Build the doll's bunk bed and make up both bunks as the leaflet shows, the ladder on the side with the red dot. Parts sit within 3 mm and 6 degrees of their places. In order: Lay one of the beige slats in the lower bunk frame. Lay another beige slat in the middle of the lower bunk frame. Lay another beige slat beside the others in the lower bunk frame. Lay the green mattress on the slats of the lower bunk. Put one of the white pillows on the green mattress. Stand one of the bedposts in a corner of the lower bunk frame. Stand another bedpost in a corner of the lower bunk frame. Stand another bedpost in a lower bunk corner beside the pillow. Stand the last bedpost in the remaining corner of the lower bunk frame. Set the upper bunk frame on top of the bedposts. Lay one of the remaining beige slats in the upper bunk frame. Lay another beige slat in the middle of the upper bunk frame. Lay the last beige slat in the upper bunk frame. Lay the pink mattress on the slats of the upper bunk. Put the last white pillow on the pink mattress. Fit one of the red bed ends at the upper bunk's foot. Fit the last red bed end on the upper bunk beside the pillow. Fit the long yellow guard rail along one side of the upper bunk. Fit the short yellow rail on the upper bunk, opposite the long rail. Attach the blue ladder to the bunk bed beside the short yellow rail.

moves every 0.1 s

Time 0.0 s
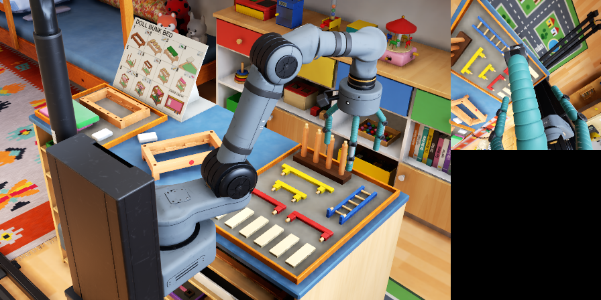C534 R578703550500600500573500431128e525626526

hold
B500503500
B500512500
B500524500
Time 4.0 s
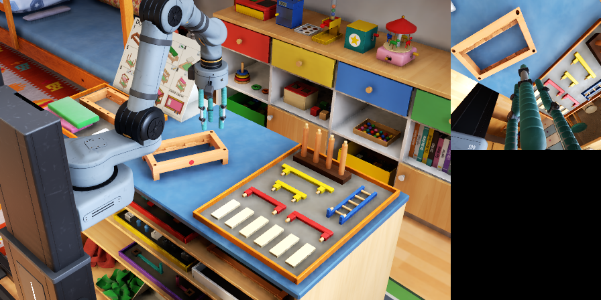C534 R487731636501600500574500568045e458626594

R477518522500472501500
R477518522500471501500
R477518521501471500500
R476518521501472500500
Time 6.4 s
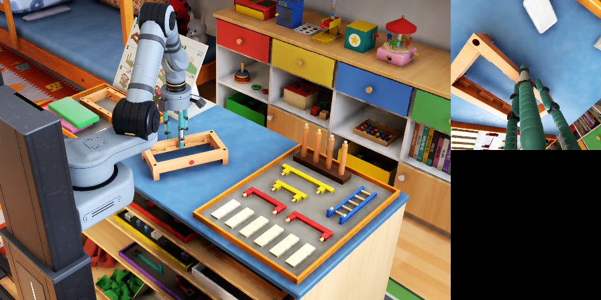C534 R459764663500600500461500592045e451643628

R500500500500500500475
hold
hold
hold
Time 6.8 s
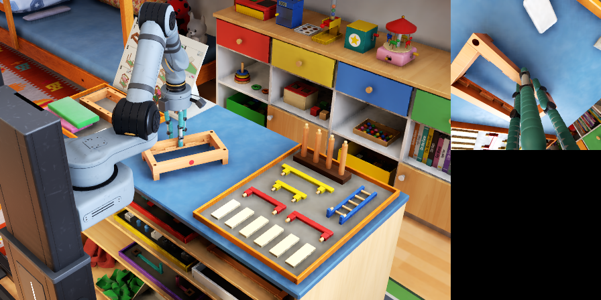C534 R459764663500600500461500592031e451643628

hold
hold
hold
hold
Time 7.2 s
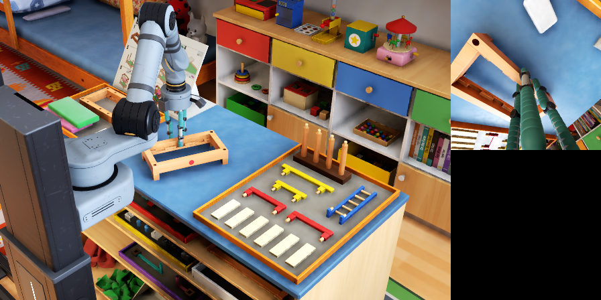C534 R459764663500600500461500592031e451643628

R501490500500503500500
R503482501500507500500
R509485501500516500500
R514495502500523500500
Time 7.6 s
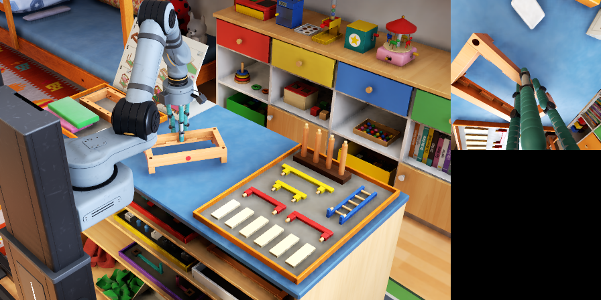C534 R462759664500600501478499598030e451641626

R513504502499521500500
R509509502499515499500
R504510501500507499500
R501510500500502499500
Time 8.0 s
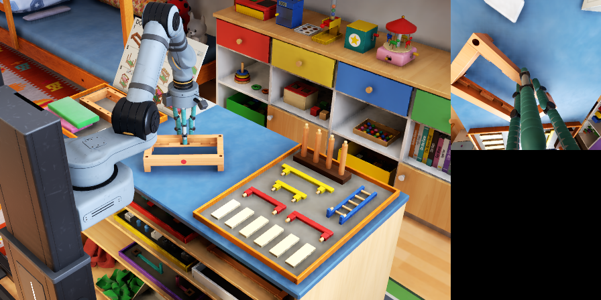C534 R465763664500600501497499600030e454643628

R500505499
R499501499
hold
hold
R500500500500500500510
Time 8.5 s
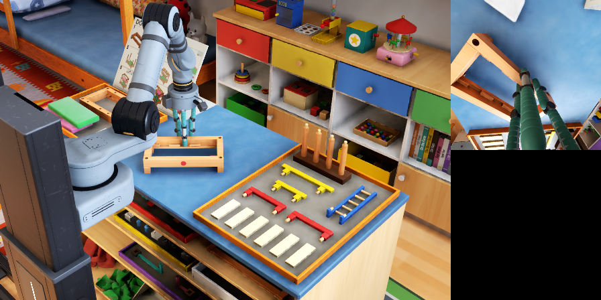C534 R465764664500600500497500600030e454644628

R500500500500500500509
hold
hold
hold
hold
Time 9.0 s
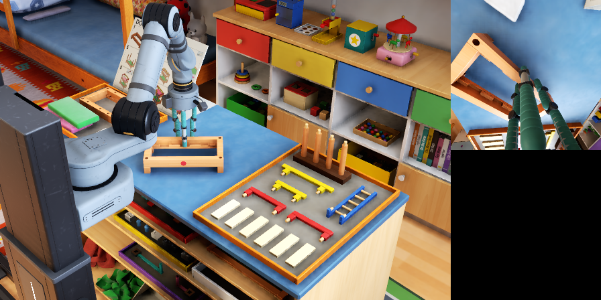C534 R465764664500600500497500600040e454644628

R500488500
R502477498500501500517
R509476487500507500500
R518483473500514500500
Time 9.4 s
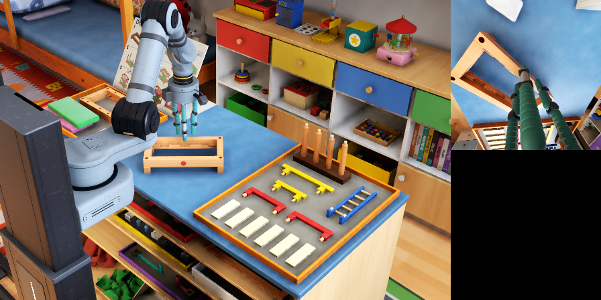C534 R466757662501600501501499600046e454639623

R525491462500519500500
R529497456500522501500
R530500454499523501500
R530501454499523500500
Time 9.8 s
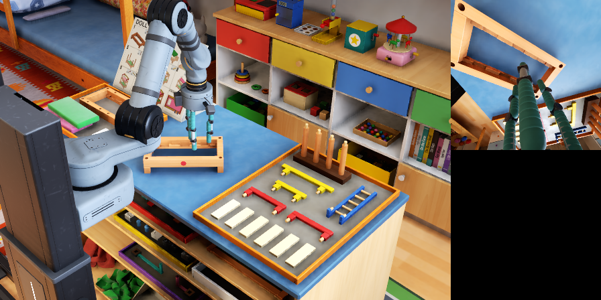C534 R478754644500600501533499594057e461634610

R530500454499523500500
R530500454500523500500
R530500454500524500500
R530501454499524500500
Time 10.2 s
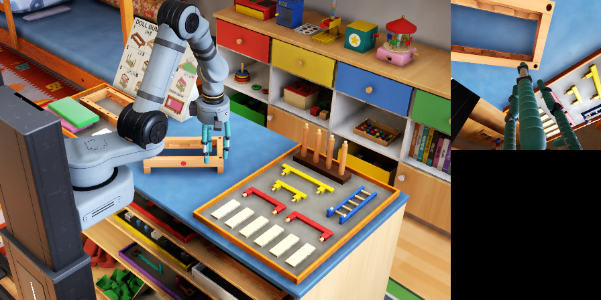C534 R491754624500600501564499577057e470632597

R530502454499523500500
R530503454499522500500
R529503454499523500500
R530504454499523500500
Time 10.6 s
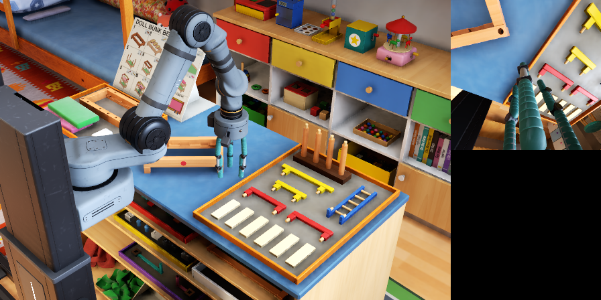C534 R504756603500600500587500550057e478632585

R530505454500523499500
R530505454500523499500
R530504454499523500500
R530504455499523500500
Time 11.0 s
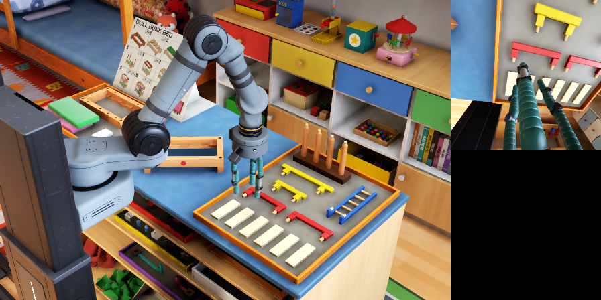C534 R518758583500600501599500517057e487634572

R530505455499523500500
R530505454500523499500
R530505454500523499500
R530504454499523499500
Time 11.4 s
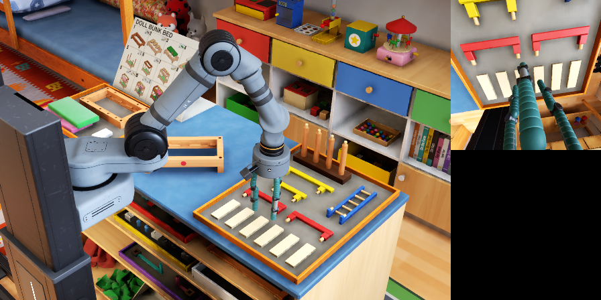C534 R531760563500600501598500481057e496639559

R530504454499523499500
R530505455500523499500
R530505454500523500500
R529504456500522500500
